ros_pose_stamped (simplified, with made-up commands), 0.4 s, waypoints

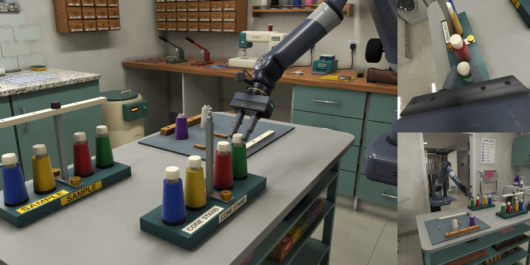R 450 367 956, 3 68 -73, 100 -4 0, 30. Base. Camera -32 1207 1274, 56 -77 -31, -81 -59 -1
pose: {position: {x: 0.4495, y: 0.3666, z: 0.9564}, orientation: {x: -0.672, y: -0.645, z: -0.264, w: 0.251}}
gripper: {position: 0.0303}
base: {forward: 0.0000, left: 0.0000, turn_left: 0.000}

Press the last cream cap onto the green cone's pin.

pose: {position: {x: 0.4487, y: 0.3659, z: 0.9556}, orientation: {x: -0.672, y: -0.645, z: -0.263, w: 0.250}}
gripper: {position: 0.0416}
base: {forward: 0.0000, left: -0.0001, turn_left: 0.000}
